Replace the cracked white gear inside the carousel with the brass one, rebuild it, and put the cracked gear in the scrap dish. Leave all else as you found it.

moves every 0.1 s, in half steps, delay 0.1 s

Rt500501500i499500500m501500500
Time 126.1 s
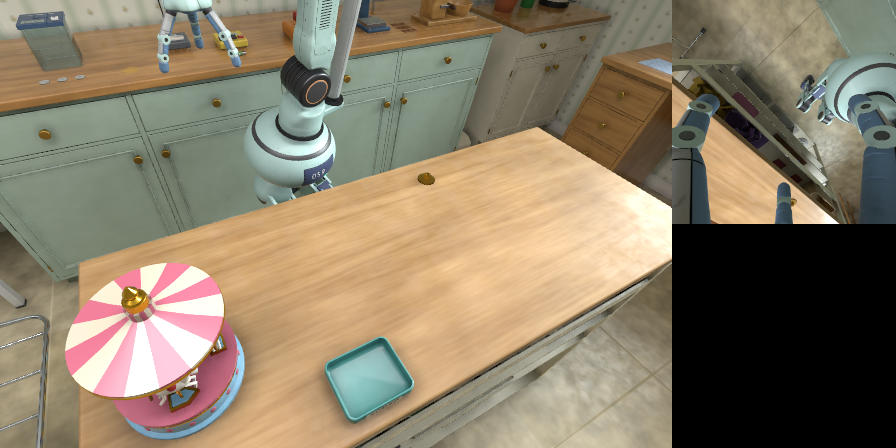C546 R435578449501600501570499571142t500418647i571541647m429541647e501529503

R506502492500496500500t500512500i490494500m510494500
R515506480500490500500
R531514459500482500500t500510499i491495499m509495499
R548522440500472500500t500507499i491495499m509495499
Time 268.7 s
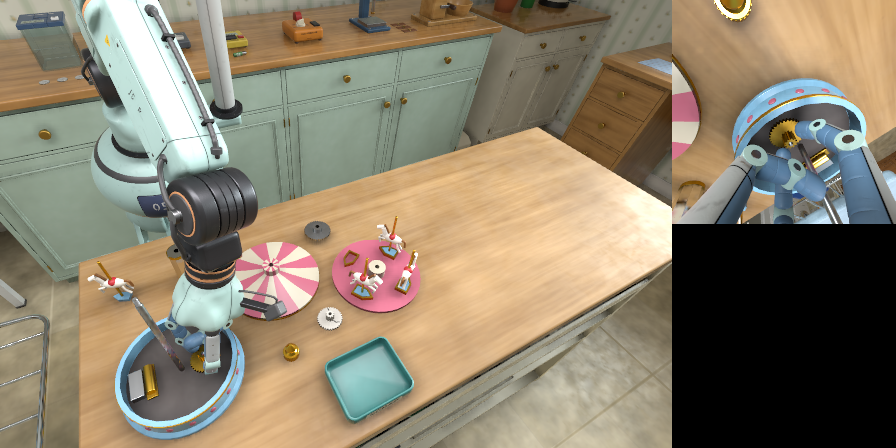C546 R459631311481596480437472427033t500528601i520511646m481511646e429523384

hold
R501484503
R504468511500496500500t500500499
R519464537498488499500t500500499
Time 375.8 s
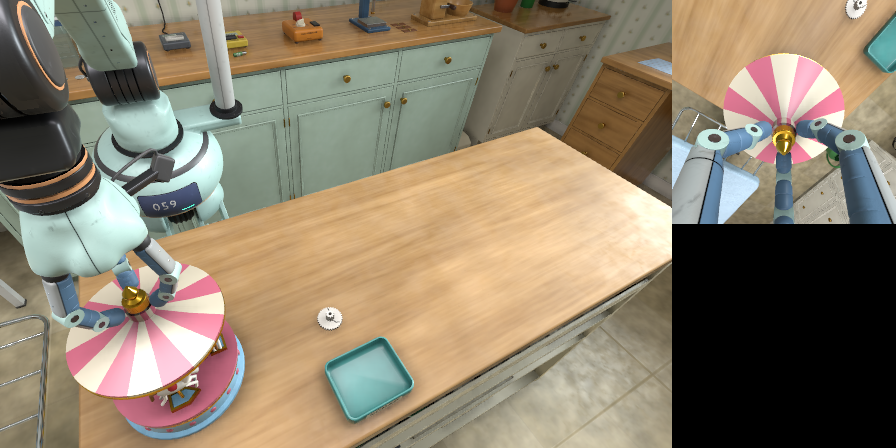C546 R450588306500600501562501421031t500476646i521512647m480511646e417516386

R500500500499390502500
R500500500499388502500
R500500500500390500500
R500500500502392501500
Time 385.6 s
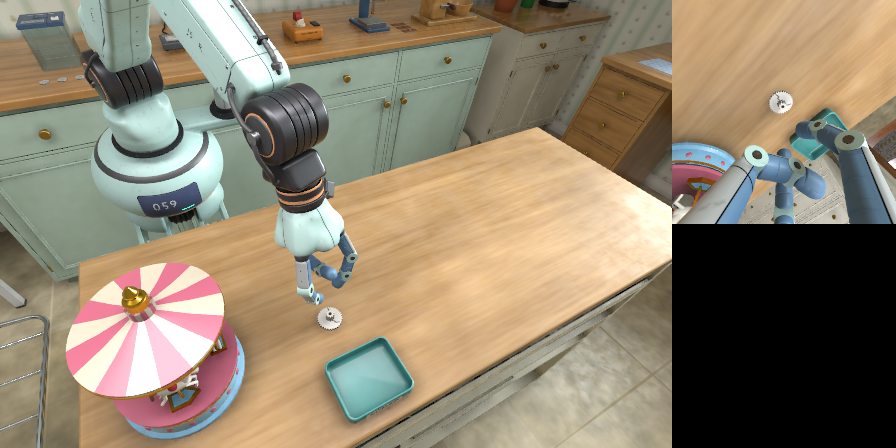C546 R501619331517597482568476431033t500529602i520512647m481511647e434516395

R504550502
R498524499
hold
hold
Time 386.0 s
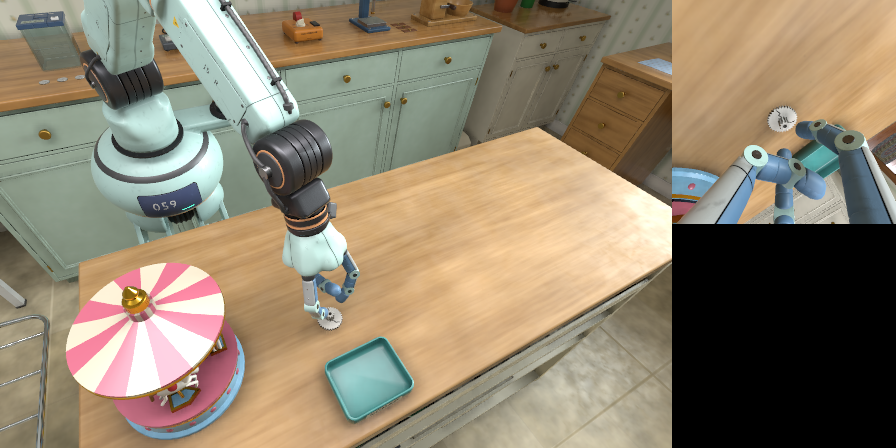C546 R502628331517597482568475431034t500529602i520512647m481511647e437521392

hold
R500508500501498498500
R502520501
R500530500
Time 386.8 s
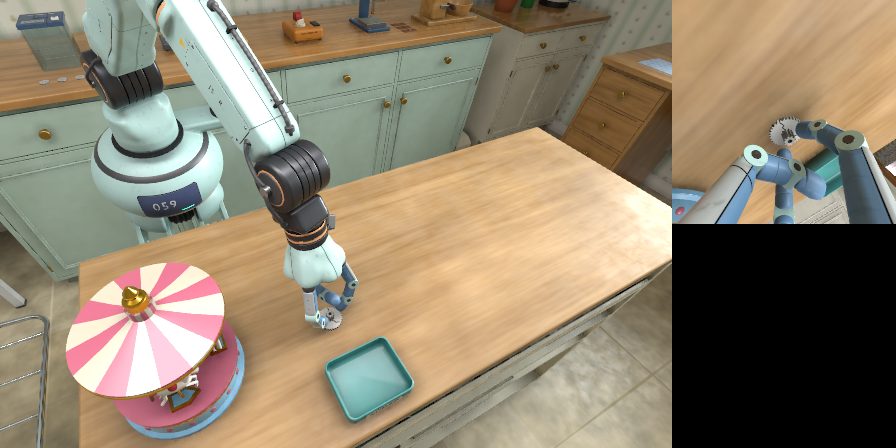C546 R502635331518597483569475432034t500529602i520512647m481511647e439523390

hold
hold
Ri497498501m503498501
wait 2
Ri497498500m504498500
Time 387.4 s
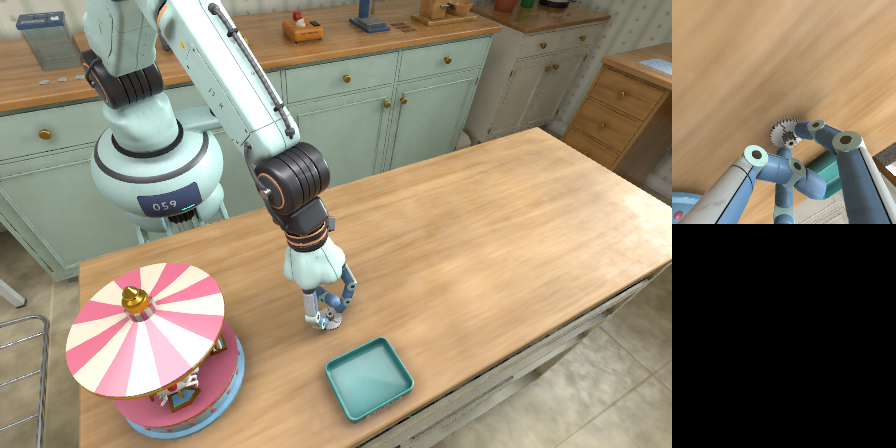C546 R502636331518597483569475432031t500529602i518511647m482510647e439524390

Ri496498500m504498500
Ri496497499m505497499
Ri495497499m505497499
Ri495497499m505497499
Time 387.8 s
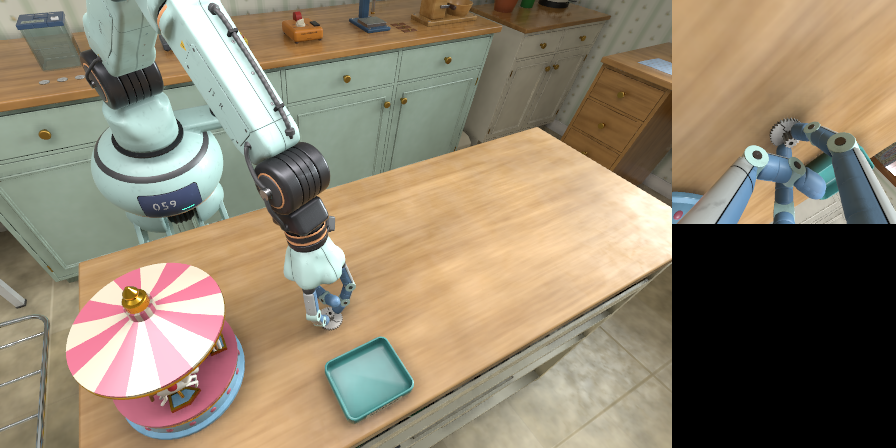C546 R502636331518597483569475432025t500529602i514508647m486508648e439524390

Ri495498499m506497498
Ri494498499
Ri493498498
hold
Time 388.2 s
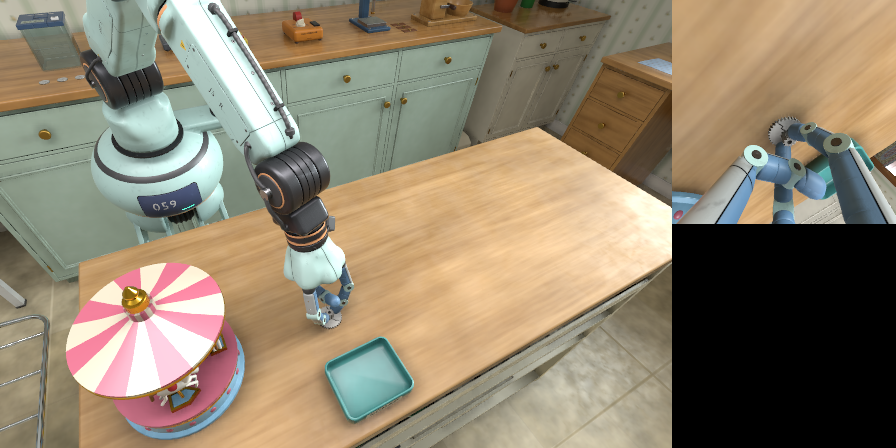C546 R502636331518597482569475432021t500529602i513506648m488506647e439524390

R500500500t500499499
R500488500i495499498m506500498
R502472495
R511458479
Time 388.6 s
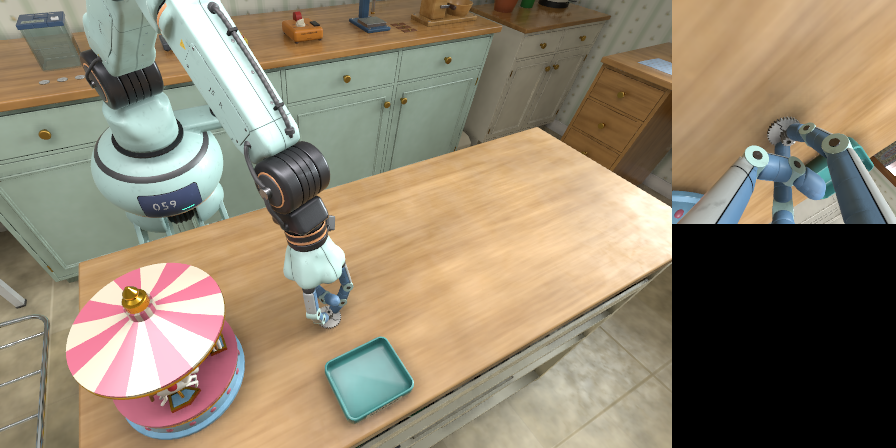C546 R502635331518597483569475432020t500528602i512505648m488505647e439523390

R521452461
R535466439
R544484423
R549496417
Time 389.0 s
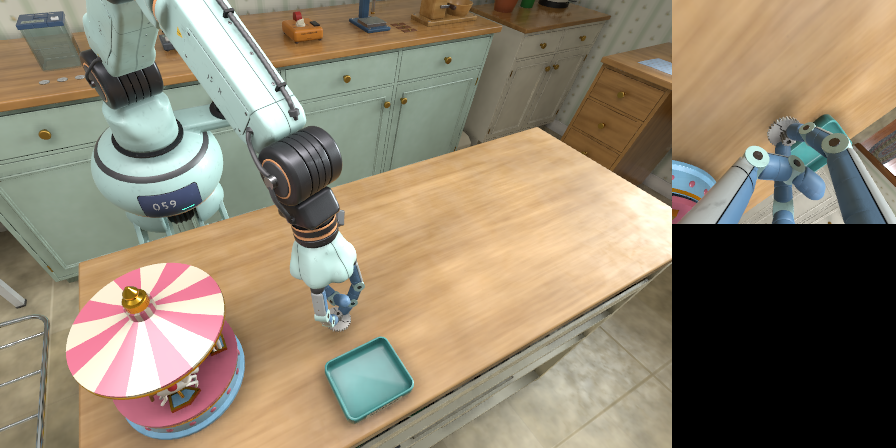C546 R507626323518597483569475432020t500528601i512505648m488505647e440526388

R544502425
R529508449
R517510470
R508506486
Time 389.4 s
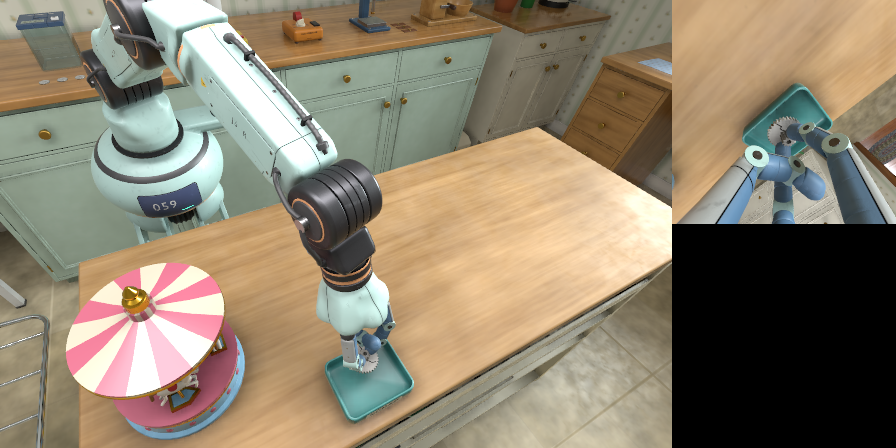C546 R516626308518597483569476432020t500528601i512505648m488506647e447542380

hold
hold
hold
R502506495501500498500
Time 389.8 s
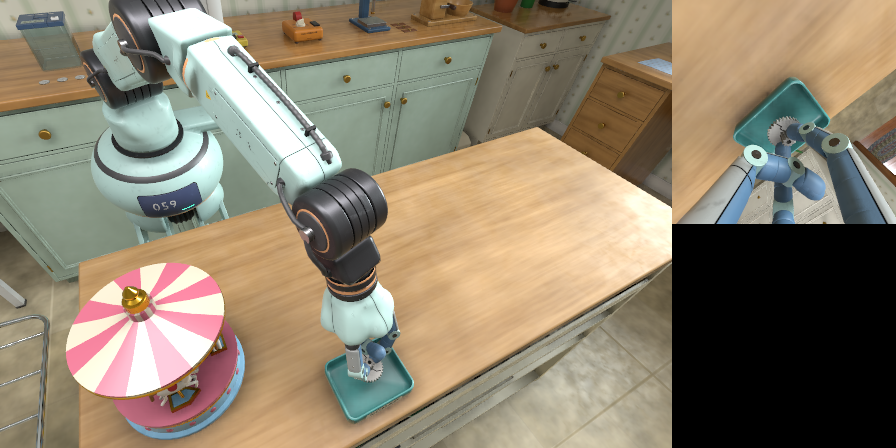C546 R517627306518597483569475432020t500528601i512505648m488506647e448545379

R503516488503500497500
R502526490
R502532496
R501526498
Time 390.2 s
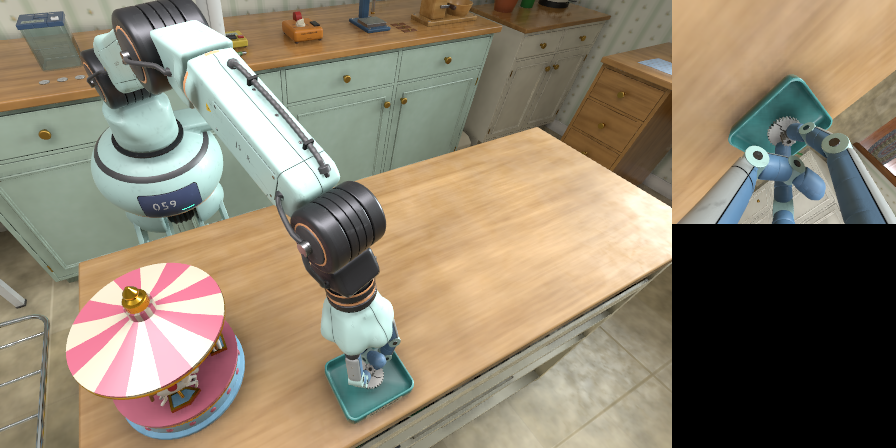C546 R517630305519597484568475431020t500528601i512505648m488506647e448548377

R500518500
R500508500
hold
hold
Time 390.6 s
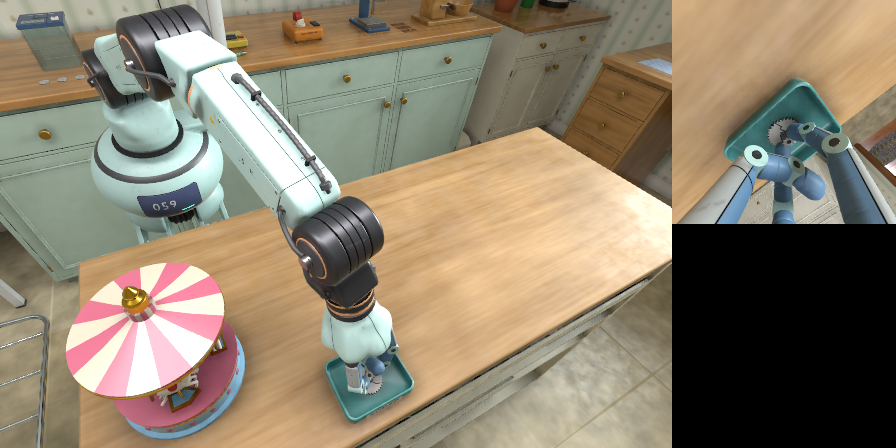C546 R517635304519597484568475431020t500528601i512505648m488506647e449550376

hold
Rt500500499i503502500m497502500
hold
Rt500499499i503502500m497502500
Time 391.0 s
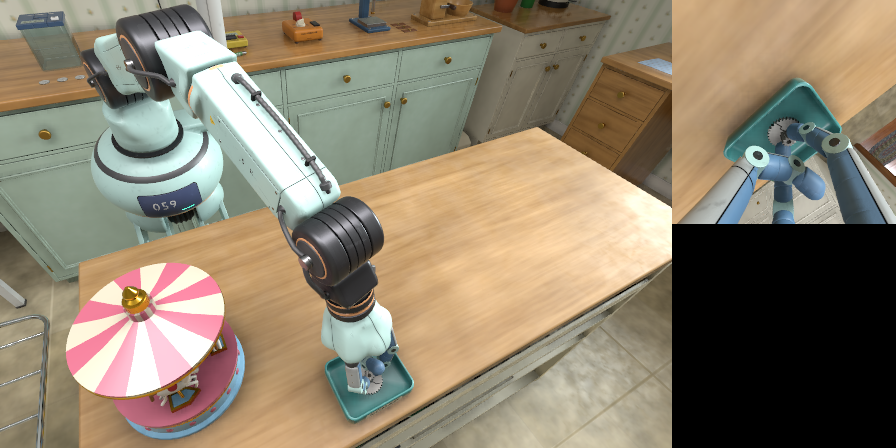C546 R517635304519597484568475431021t500528601i513506648m487506648e449550376

Rt500499499i503502500m497502500
Rt500499499i503503500m497502500
Rt500500498m497503499
Ri503503499m497503499
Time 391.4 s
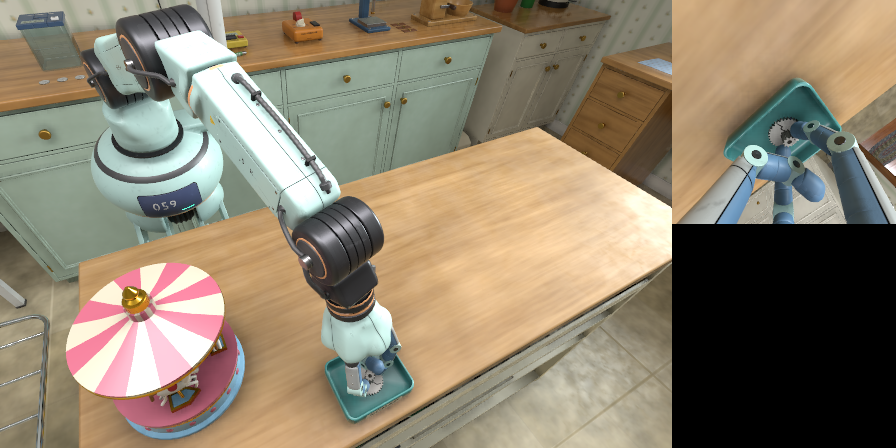C546 R517635304519597484568475431026t500527600i516508648m484508647e449550376

Rt500501500i503502499
Rt500501501
Rt500501502m499501500
Rt500501502
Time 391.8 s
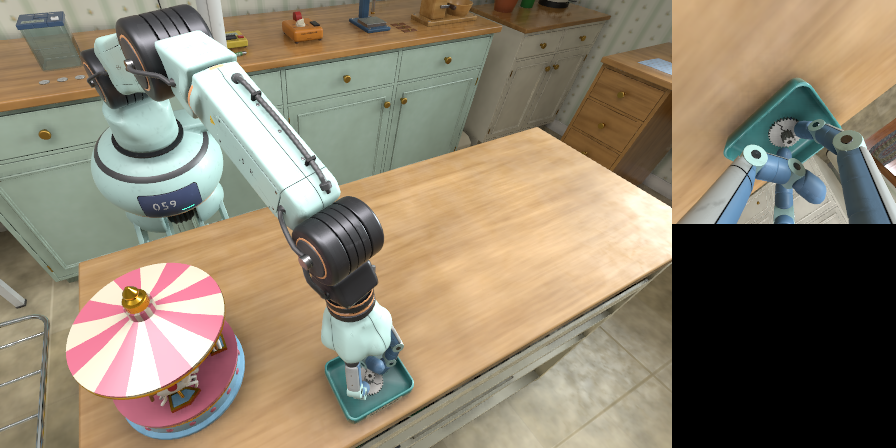C546 R517635304519597484568475431032t500528599i520511647m481511646e449550376

Rt500500503
R500498500t500489521i499500500
R500486500t500455542i509506500m490506500
R499468502t500439539i517511500m482510500
R496442505t500449524
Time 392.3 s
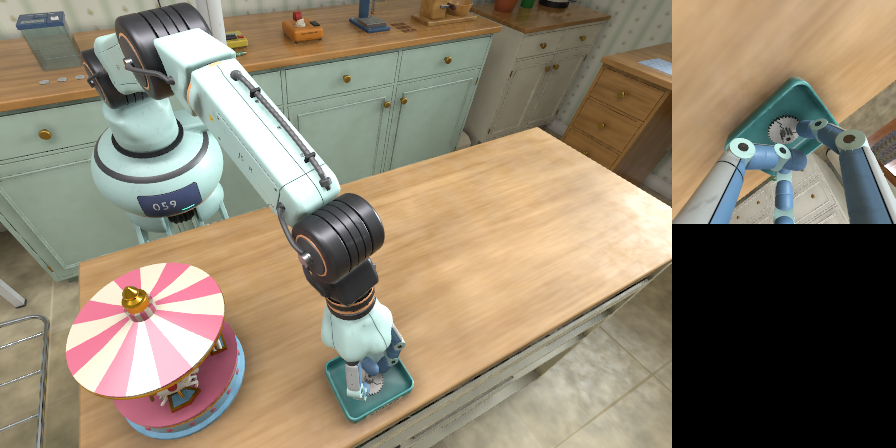C546 R517632304519597484568475431023t500504633i523513647m476514647e448550377

R491422511t500466507i511506500
R478414525t500484502
R466416538
R459424543
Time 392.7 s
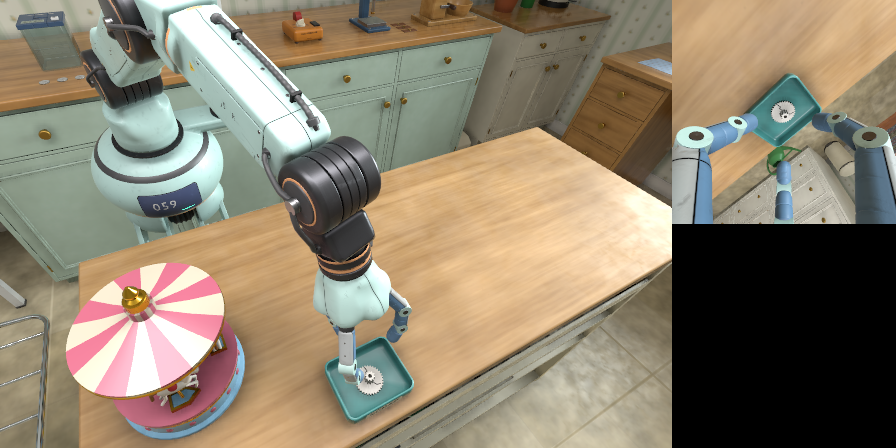C546 R514616308520597484568475431068t500459647i537521647m463521647e445539380

R458434545
R467452536
R480470522
R492488509
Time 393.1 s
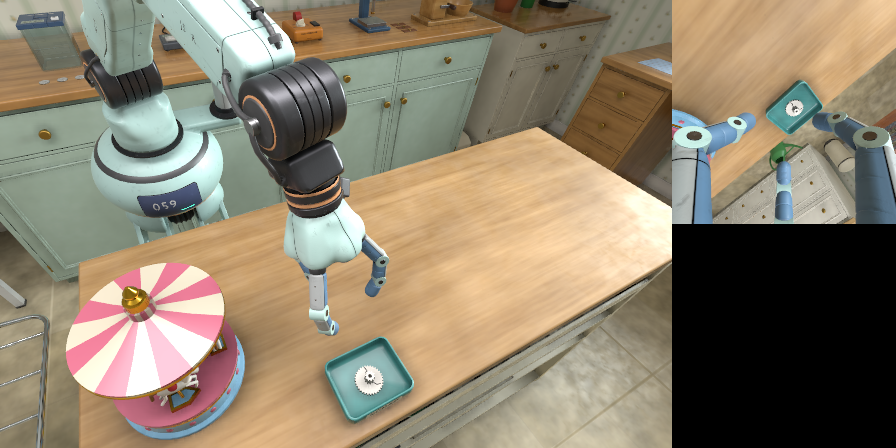C546 R506603317520597484568474432070t500457647i537521647m463521647e437523389

hold
R500500500
hold
hold
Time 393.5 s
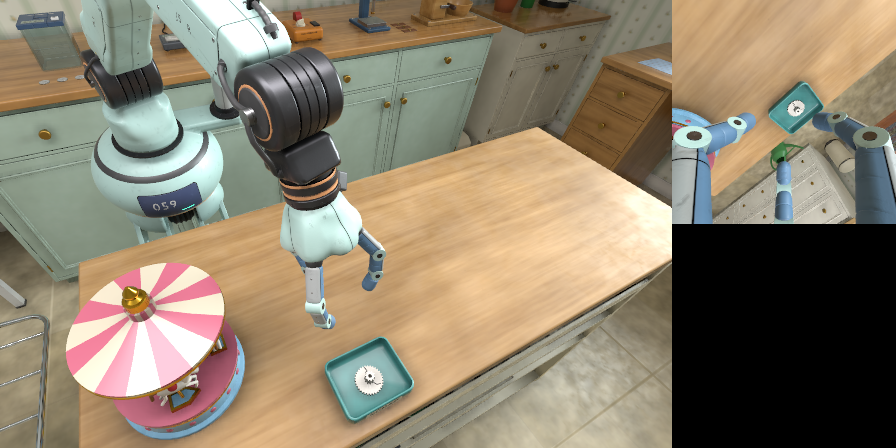C546 R505602317519597484568475431070t500457647i537521647m463521647e436521390

hold
hold
hold
hold
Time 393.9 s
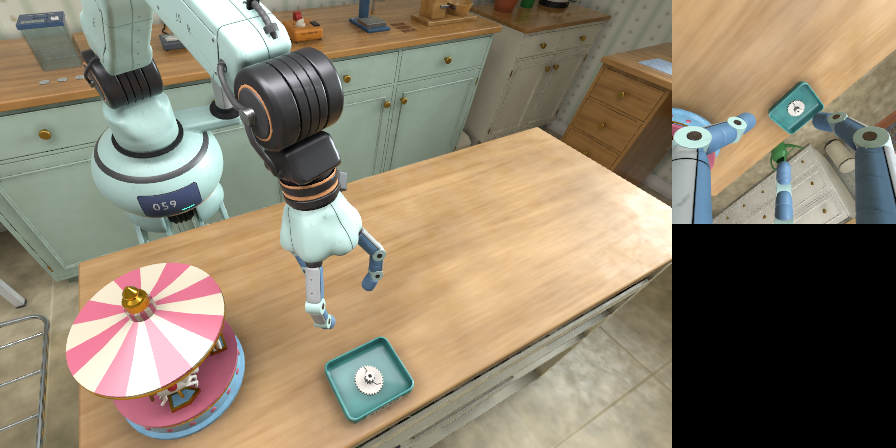C546 R505602317519597484568475431070t500457647i537521647m463521647e436521390

done
